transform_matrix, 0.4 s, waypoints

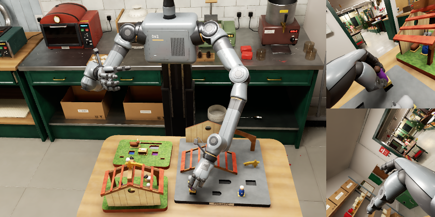R 614 -105 603, 12 98 17, 98 -15 13, 96, tips 17 -13 122, 29 106 123, 6 107 125, -18 107 121. L 706 176 80, 11 -32 -94, -96 20 -18, 16, tips 16 -28 124, 25 -60 125, 6 -60 124, -13 -41 58. Base. Camera 1660 284 1251, -78 -18 -60, -17 98 -7
right matrix: -0.149 0.981 0.124 0.614 -0.150 -0.147 0.978 -0.105 0.977 0.127 0.169 0.603; gripper: 0.096; thumb: 0.017 -0.013 0.122; index: 0.029 0.106 0.123; middle: 0.006 0.107 0.125; ring: -0.018 0.107 0.121
left matrix: -0.243 -0.964 0.107 0.706 -0.927 0.198 -0.319 0.176 0.287 -0.177 -0.942 0.080; gripper: 0.016; thumb: 0.016 -0.028 0.124; index: 0.025 -0.060 0.125; middle: 0.006 -0.060 0.124; ring: -0.013 -0.041 0.058
base: 0.000 0.000 0.000

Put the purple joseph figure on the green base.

left matrix: -0.236 -0.965 0.118 0.674 -0.931 0.189 -0.313 0.143 0.280 -0.183 -0.942 0.107; gripper: 0.001; thumb: 0.018 -0.042 0.120; index: 0.024 -0.053 0.122; middle: 0.006 -0.056 0.122
